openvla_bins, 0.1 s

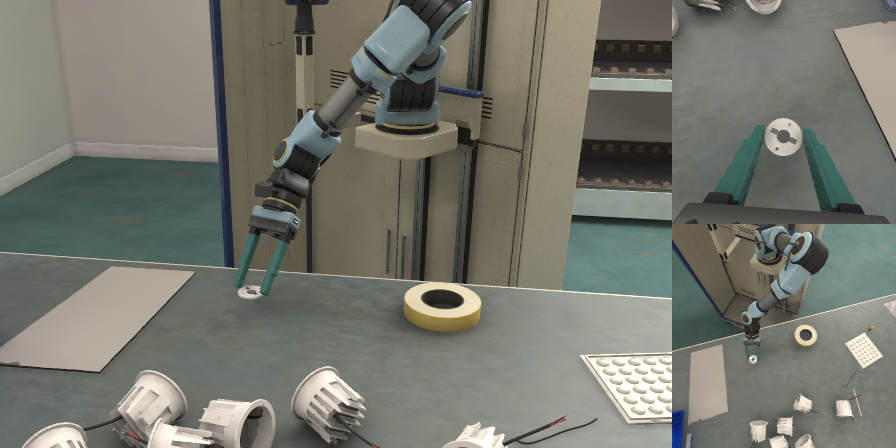R -147 106 1229, -31 92 -23, -88 -18 45, 46. Camera 1370, 0 -93 -37

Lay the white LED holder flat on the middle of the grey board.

110 126 127 128 129 128 137
